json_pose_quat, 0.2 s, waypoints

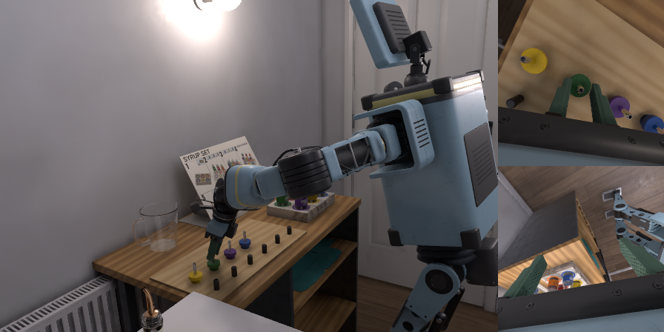R 312 -393 1095, 2 25 -97, -100 8 0, 110. L 402 556 921, 30 13 -94, 41 -91 1, 29. Base. Camera -428 1278 1470, 66 -71 -26, -74 -67 -5
{"right": {"position": [0.312, -0.393, 1.095], "rotation": [0.094, -0.672, 0.730, 0.087], "gripper": 0.110}, "left": {"position": [0.402, 0.556, 0.921], "rotation": [0.031, -0.963, -0.210, -0.164], "gripper": 0.029}, "base": [0.000, 0.000, 0.000]}

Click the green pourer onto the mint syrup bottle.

{"right": {"position": [0.313, -0.393, 1.096], "rotation": [0.096, -0.670, 0.731, 0.088]}, "left": {"position": [0.402, 0.556, 0.909], "rotation": [0.032, -0.964, -0.207, -0.165]}}
